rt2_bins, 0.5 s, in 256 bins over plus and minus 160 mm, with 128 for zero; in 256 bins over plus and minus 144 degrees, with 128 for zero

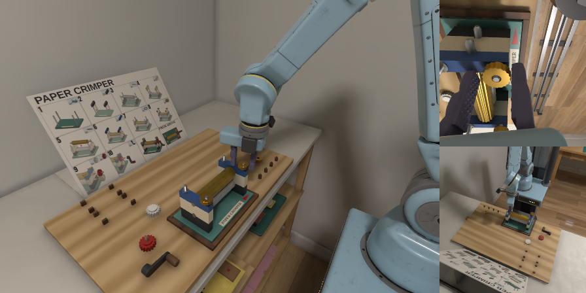R 424 43 933, 0 0 -100, -96 -26 0, 37. Camera 207 479 1277, 50 -69 -52, -81 -59 2

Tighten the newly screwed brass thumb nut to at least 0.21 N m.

0 137 120 128 128 128 177 145
